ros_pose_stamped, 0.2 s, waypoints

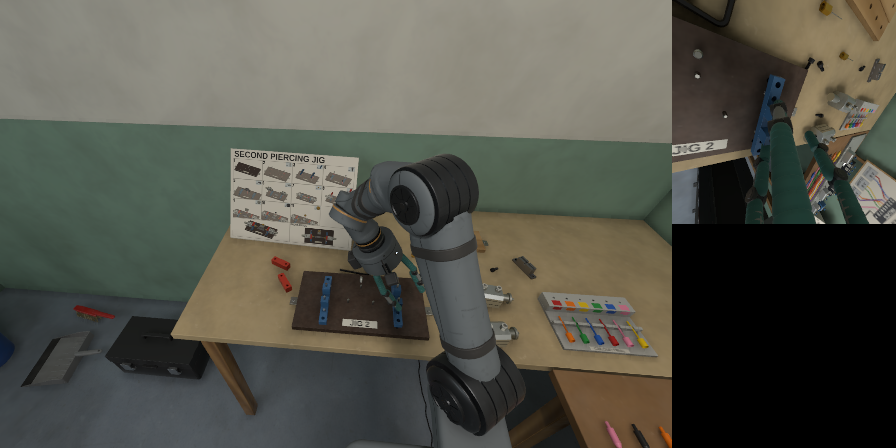R 494 42 80, 0 -49 -87, 87 -43 25, 70. Base. Camera 24 176 711, 75 7 -66, 9 -100 0
pose: {position: {x: 0.4938, y: 0.0419, z: 0.0799}, orientation: {x: 0.837, y: 0.485, z: -0.127, w: 0.220}}
gripper: {position: 0.0704}
base: {forward: 0.0000, left: 0.0000, turn_left: 0.000}

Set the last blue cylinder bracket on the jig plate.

pose: {position: {x: 0.4928, y: 0.0418, z: 0.0749}, orientation: {x: 0.837, y: 0.485, z: -0.126, w: 0.219}}
gripper: {position: 0.0615}
base: {forward: -0.0002, left: 0.0000, turn_left: 0.000}
